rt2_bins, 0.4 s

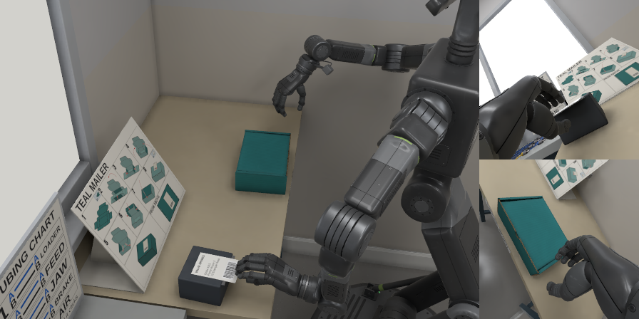R 481 -130 988, -5 -8 -100, 59 80 -9, 45, tips 15 17 124, 22 77 125, 4 77 125, -12 77 122, -27 79 109. L 287 503 897, 85 23 -47, -45 -12 -88, 33, tips 15 -22 124, 21 -70 126, 4 -71 126, -12 -72 122, -27 -74 109. Base. Camera -158 1295 1901, 41 -70 -59, -86 -51 1

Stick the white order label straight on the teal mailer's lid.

0 128 128 128 128 128 128 135 128 128 128 128 128 128 128 128 128 128 128 128 128 128 128 147 133 127 128 128 128 206 128 124 128 128 135 128 128 134 128 128 135 128 128 134 128 128 128 128
